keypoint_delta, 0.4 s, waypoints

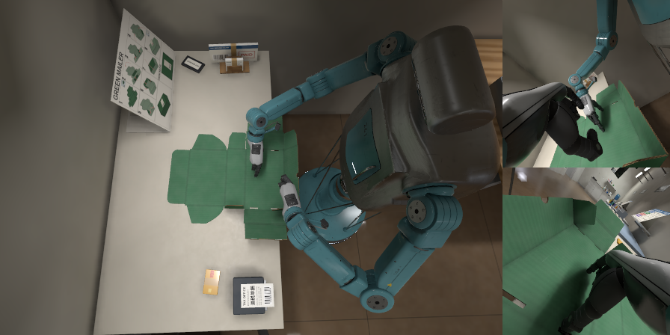R 56 1204 421, -1 100 -4, -7 -4 -100, 68, tips 15 -12 122, 15 98 126, 6 44 75. L 146 1027 253, -8 95 31, 24 32 -92, 29, tips 16 -16 107, 16 -77 107, 6 -44 75. Base. Camera 1218, 3 95 32, 100 -3 0

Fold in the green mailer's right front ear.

R502513501500499485504500515t496507501i501492502m500500500 L498501500505506483496494516t504512514i501484517m499489531 B500500500
